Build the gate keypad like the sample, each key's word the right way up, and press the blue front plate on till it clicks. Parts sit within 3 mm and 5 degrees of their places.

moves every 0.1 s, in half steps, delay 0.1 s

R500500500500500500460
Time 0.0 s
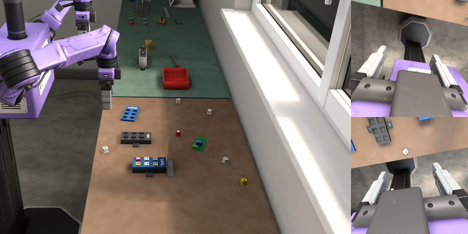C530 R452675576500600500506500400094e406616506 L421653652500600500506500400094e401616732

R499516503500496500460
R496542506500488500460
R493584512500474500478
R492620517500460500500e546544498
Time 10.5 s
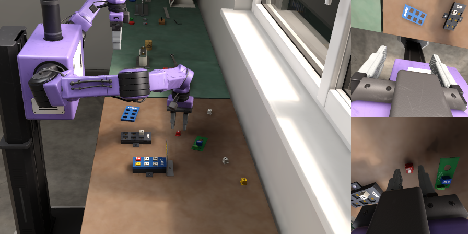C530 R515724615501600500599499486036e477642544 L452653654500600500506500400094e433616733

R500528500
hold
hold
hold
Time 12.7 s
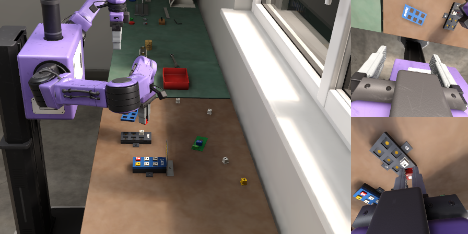C530 R476713608501600500531500595015e470645525 L452653654500600500506500400094e433616733

R425536487501436502500
R459530493500464500500
hold
R496506500500496500500
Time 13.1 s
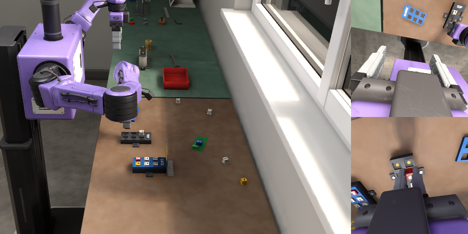C530 R464718606500600500495500600015e470649523 L452653654500600500506500400094e433616733

hold
hold
hold
R498514501
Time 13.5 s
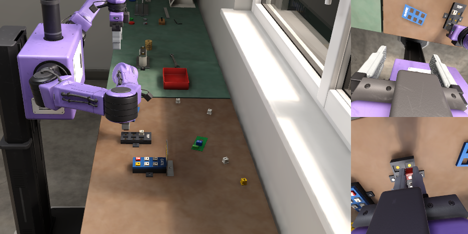C530 R464719606500600500494500600015e470649523 L452653654500600500506500400094e433616733

R498526501
R497536499
R500534500
R499526498
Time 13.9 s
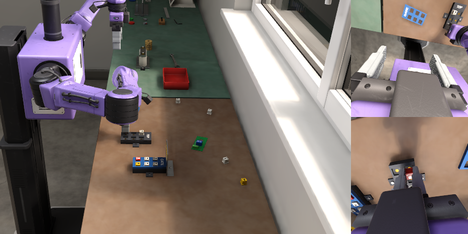C530 R464723606500600500494500600015e470651524 L452653654500600500506500400094e433616733

hold
hold
hold
R500500500500500500510
R500500500500500500505
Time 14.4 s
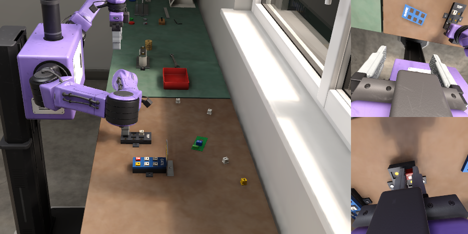C530 R464725605500600500495500600015e470652524 L452653654500600500506500400094e433616733

hold
hold
R500496500
R502474499e496490497
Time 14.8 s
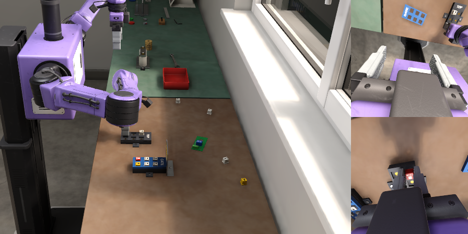C530 R464725606500600500495500600020e470652524 L452653654500600500506500400094e433616733

R510450498500504500500e493478494
R544432486499516498500e483466479
R584430471500528496500e474464468
R623444460499538494500e473472466
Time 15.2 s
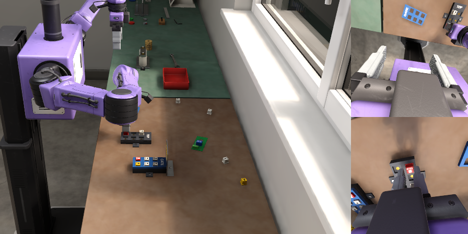C530 R467717604501600500499500600020e468648521 L452653654500600500506500400094e433616733

R642464450498544492500e477486471
R652482448498548492500e487496482
R656492446498552492500e495498494
R656498446498554490500e505504506
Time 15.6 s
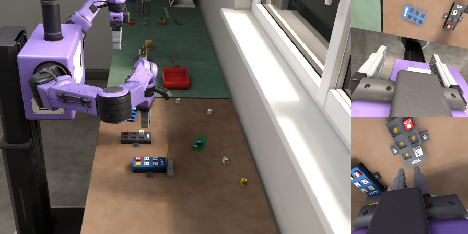C530 R490711597504600499524500597020e465646517 L452653654500600500506500400094e433616733

R656500446496554491500e512502516
R656502446493554490500e520504528
R658502445494554492500e524502537
R656502446493554490500e529502548
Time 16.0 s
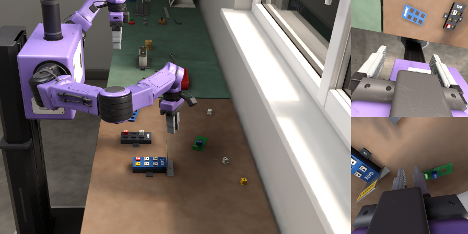C530 R516711588508600495552500585020e468646521 L452653654500600500506500400094e433616733

R656502446494552492500e535508561
R654508447494548492500e539516572
R649514450494544492500e543526586
R624522459495536494500
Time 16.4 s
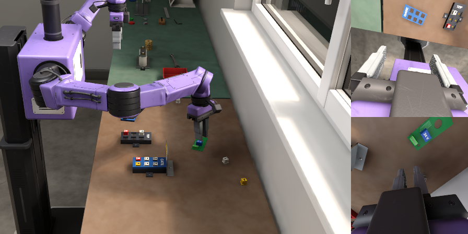C530 R541711579509599489574501567020e474648532 L452653654500600500506500400094e433616733

R594528469495526494500
R554522483496516495500
R525514493
hold
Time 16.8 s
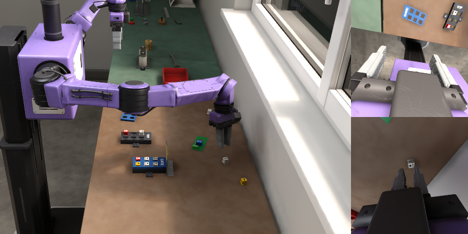C530 R556715574509599486584501555020e478652542 L452653654500600500506500400094e433616733

hold
hold
hold
R495502498505526502516
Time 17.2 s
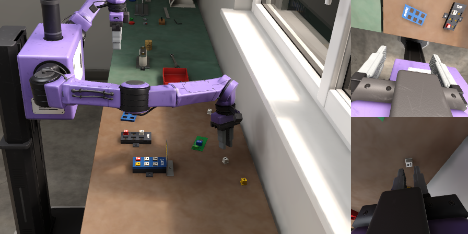C530 R556715574509598485584500555020e478652542 L452653654500600500506500400094e433616733

R489504496511552504500
R485506496516582506500
R485508496520598506500e498502496
R488510494521606503500e496504486
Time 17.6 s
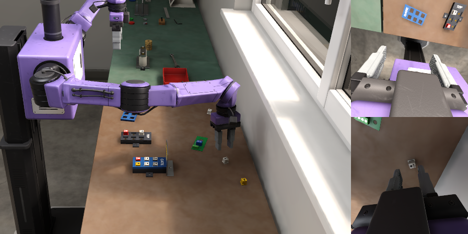C530 R554716573503599490598499520036e478651542 L452653654500600500506500400094e433616733

R493510494522610501500e491500476
R500510496522610496500e490498469
R506512495523610492500e490494465
R514514496521610488500e490496465
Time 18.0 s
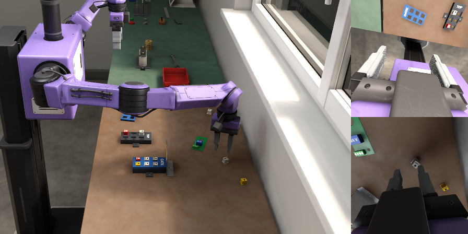C530 R554718573502600502591499459036e477652538 L452653654500600500506500400094e433616733

R518518496518608487500
R519526498516598486500
R519536498512584488500
R513542498506556490500
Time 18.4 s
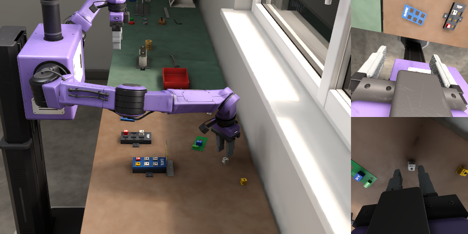C530 R557721572511599507559499419036e475651534 L452653654500600500506500400094e433616733

R508542498
R503532501501510497500
hold
hold
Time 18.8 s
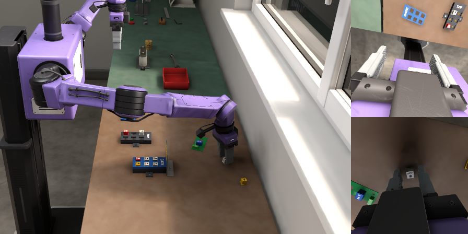C530 R558728572516598507542500409036e475652534 L452653654500600500506500400094e433616733

hold
hold
R500500500500500500464
hold
hold
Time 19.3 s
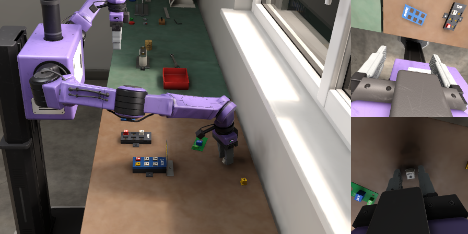C530 R558728572516598507542500409034e475652534 L452653654500600500506500400094e433616733

hold
R497484499500496500500
R496454500500490500500e497488488
R473428508500466500500
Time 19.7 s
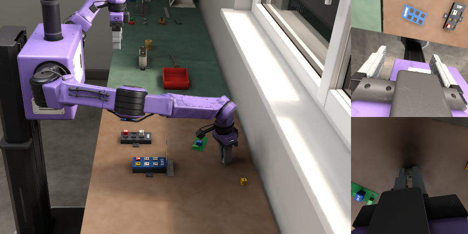C530 R558728572516598507543500410015e475652534 L452653654500600500506500400094e433616733

R432414521501432502500
R390422534501400502500
R364444540501380502500e450480417
R356466541501372502500e455498428
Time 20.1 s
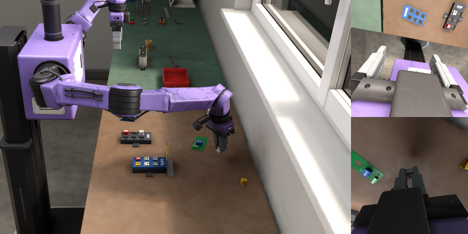C530 R547714575512598513574499432015e469645523 L452653654500600500506500400094e433616733

R357484543501368502500e461510441
R361494543499368503500e471516456
R363500543499368503500
R365500542498368501500
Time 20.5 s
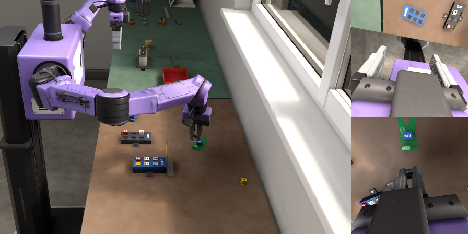C530 R524711582501598517600499499015e463647514 L452653654500600500506500400094e433616733

R364500540501368502500
R360500542501368502500e493510490
R359502542501368502500e503516501
R353506545501368502500e508514507
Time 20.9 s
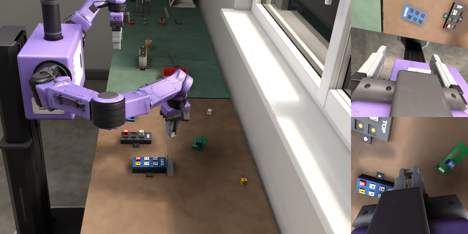C530 R502711589489599513574499567015e462649512 L452653654500600500506500400094e433616733

R345512547499370503500e517514518
R357524543499384503500
R387540533499410503500
R428542521501442502500
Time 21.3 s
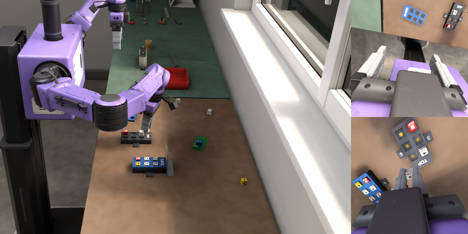C530 R478713596483599502513500599015e465651516 L452653654500600500506500400094e433616733

R463530511
hold
hold
hold
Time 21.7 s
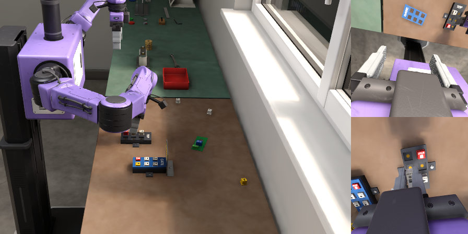C530 R471718598482598499494500600015e466653517 L452653654500600500506500400094e433616733

R500500500
R500502500
R500514500
R498526501
R498534501
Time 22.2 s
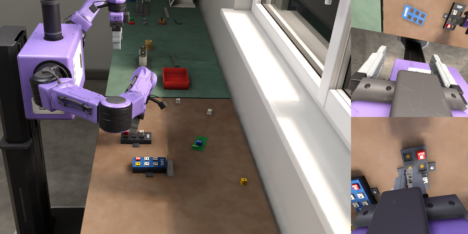C530 R471719598482598499494500600015e466653517 L452653654500600500506500400094e433616733

R498534501
R500526500
hold
hold
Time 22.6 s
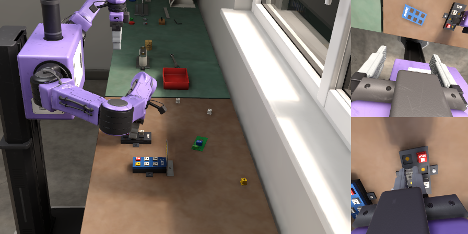C530 R471724599482598499494500600015e467656517 L452653654500600500506500400094e433616733

hold
R500500500499500498510
R500500500500500500505
R500496500
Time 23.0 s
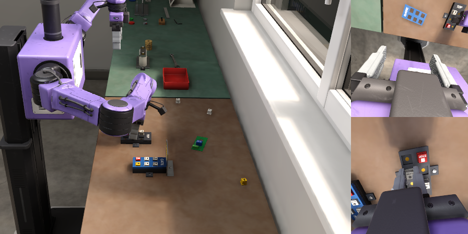C530 R471725599483598499495500600025e467656517 L452653654500600500506500400094e433616733

R500470500500504500500e497490493
R506438495500512500500e490472489
R533406480500536500500e478454477
R566392462499560503500e466444465
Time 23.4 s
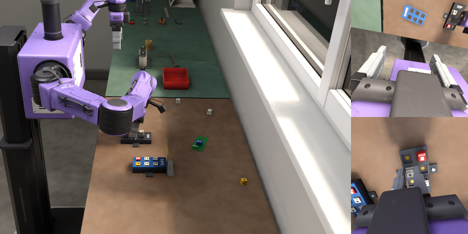C530 R471721598483598500497500600020e466655517 L452653654500600500506500400094e433615734

R605404442500582504500e457452456
R629432426503596505500e459470460
R646462416503604505500e467488467
R652482410502610504500e475498474
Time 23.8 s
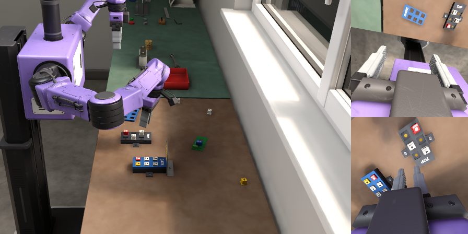C530 R488704589482598509542500591020e459647509 L452653654500600500506500400094e433616733

R655494411502614504500e487504486
R655498411503618501500
R657502411503620501500
R656502409503620501500
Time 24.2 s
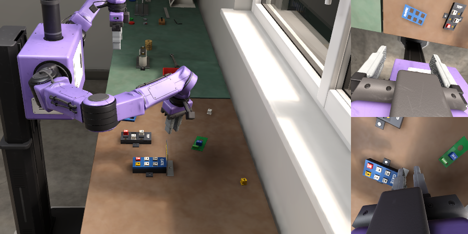C530 R510703576488597519584500554020e457647507 L452653654500600500506500400094e433616733

R658502408503620501500
R657502411504618498500e531498532
R657504411503614496500e538504542
R655512411503610496500e550508558
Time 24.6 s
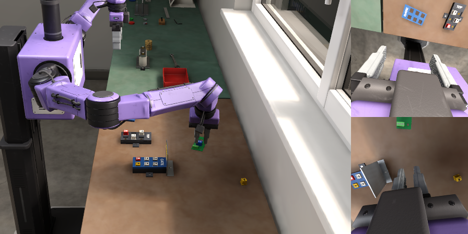C530 R539703560503597525598501481020e462646512 L452653654500600500506500400094e433616733

R650526414502602495500e558520572
R643542419500594496500
R612560438500578496500
R578568459498560496500
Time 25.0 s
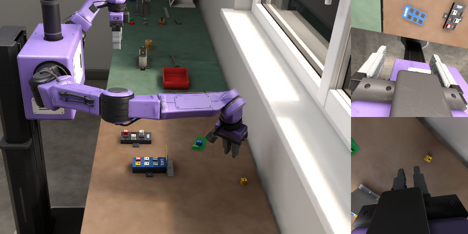C530 R563707545517596520572502430020e472650526 L452653654500600500506500400094e433616733

R539556479498538496500
R516534492
hold
R501504502
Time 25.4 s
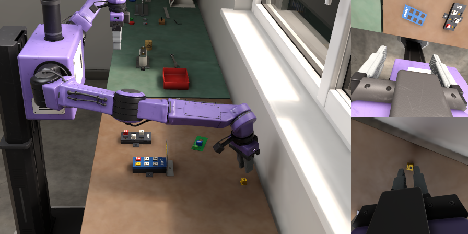C530 R570715541523596515555501416020e474654531 L452653654500600500506500400094e433616733

hold
hold
hold
R498500501500538500516
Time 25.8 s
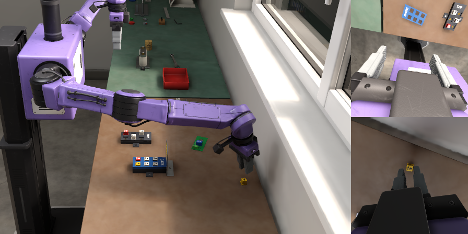C530 R570715541523596515555500416020e474654531 L452653654500600500506500400094e433616733

R498500501500570500500
R496500502500570500500
hold
hold
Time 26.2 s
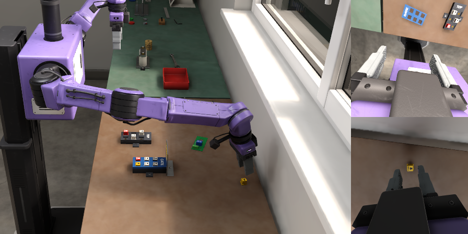C530 R570715542526596507527500404036e473650529 L452653654500600500506500400094e433616733

hold
hold
R500500500500500500500
hold
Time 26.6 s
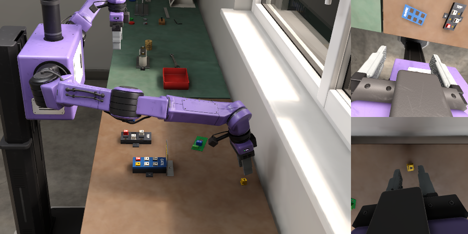C530 R570715542527596507524500403036e473650529 L452653654500600500506500400094e433616733

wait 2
R503516501
R504534500
R504552500
R504558500
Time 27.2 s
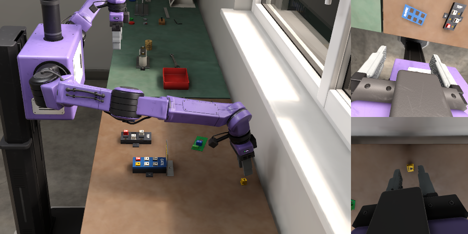C530 R570718542526596507524500403036e474652530 L452653654500600500506500400094e433616733

R503554501e505534506
R500542500
R500526500
hold
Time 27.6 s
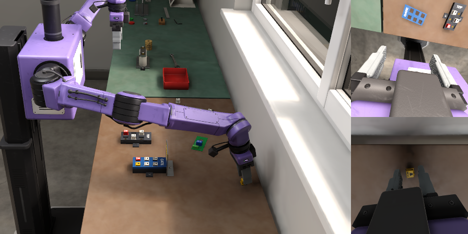C530 R571727542526596507524500403036e474657531 L452653654500600500506500400094e433616733

hold
hold
R500500500500500500464
hold
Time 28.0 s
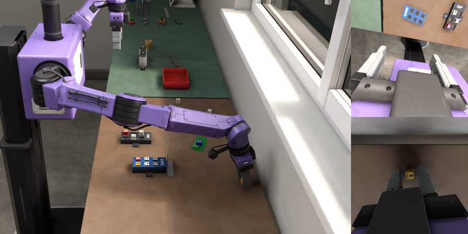C530 R571728542527596507524500403031e475657532 L452653654500600500506500400094e433616733

hold
hold
R498494501
R498470501500498500500
R496436502500492500500
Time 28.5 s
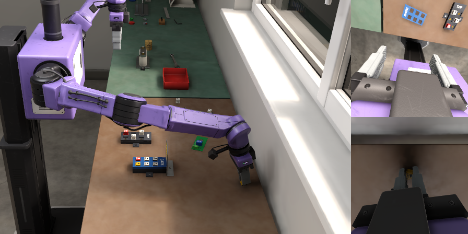C530 R571727542526596507524500403015e474657531 L452653654500600500506500400094e433616733

R482394513500478500500
R459370530500464500500
R424374554500450500500e449430425
R393396573500442500500e438442416
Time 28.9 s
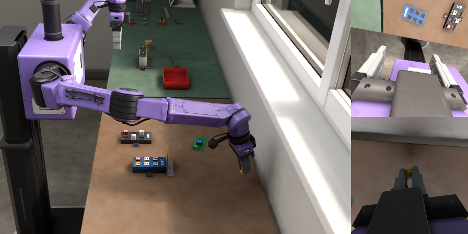C530 R568711545526596510536500407015e470646524 L452653654500600500506500400094e433616733

R370432590500434500500e432460417
R359460600501432502500e438478430
R354482604501428502500e449492444
R353494605501428502500e456500454
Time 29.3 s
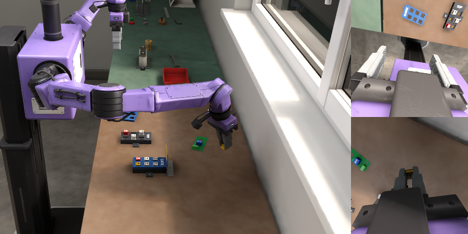C530 R550700557523596517563499422015e461641513 L452653654500600500506500400094e433616734

R351498606501426502500e466504465
R351500606501426502500
R351500606499428503500
R351500606499430503500
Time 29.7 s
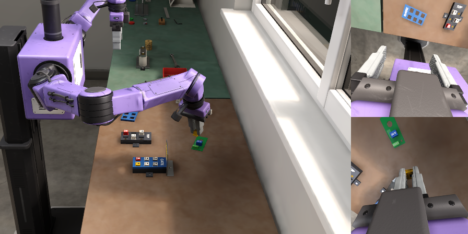C530 R523699576513596525591499458015e454641506 L452653654500600500506500400094e433616733

R351500606499434503500e501494502
R354500602501440502500e509496509
R372500589501452502500
R398502570501464502500
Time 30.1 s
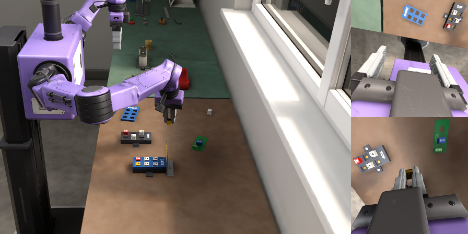C530 R500699593503596527600499493015e454640507 L452653654500600500506500400094e433616733

R435502546501478502500
hold
hold
hold
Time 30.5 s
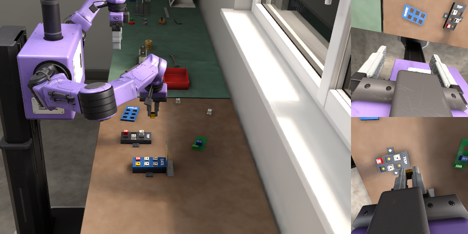C530 R489699600499596527600499505015e456639509 L452653654500600500506500400094e433616733

hold
B496500500
B484500500
B467500500
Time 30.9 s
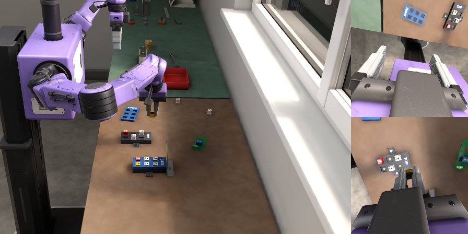C530 R489699600499596527600500505015e454639509 L451653654500600500506500400094e430616733

B454500500
B449500500
B454500500
B467500500
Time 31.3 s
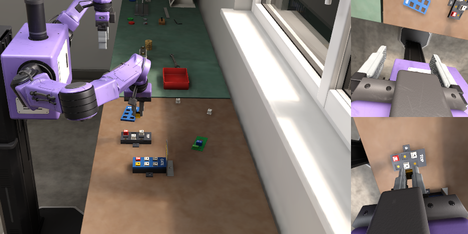C530 R470699599499596527600499505015e435639508 L432653653500600500506500400094e412616732

B485500500
hold
hold
R503502501501498502500
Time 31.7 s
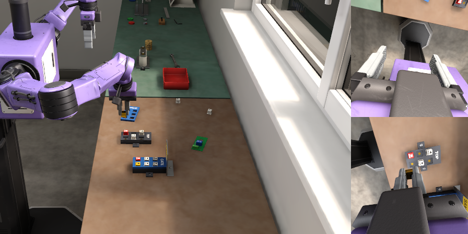C530 R464699599499596527600500505015e431639507 L427653652500600500506500400094e408616732

hold
R493496499
hold
hold
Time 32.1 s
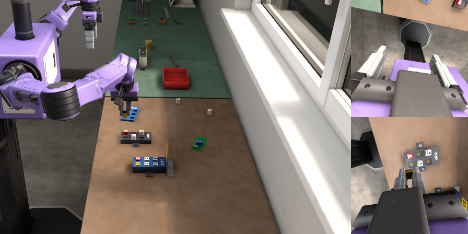C530 R464699599498596528600500506015e431639507 L427653652500600500506500400094e408616732

hold
R500500500
hold
hold
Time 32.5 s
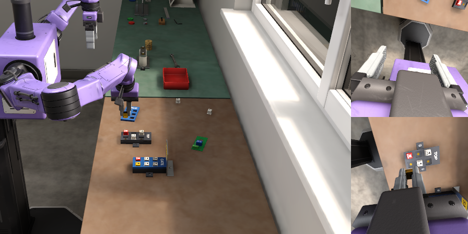C530 R464699599498596528600500506015e431639507 L427653652500600500506500400094e408616732

hold
R500518500
R500540500
R497570499
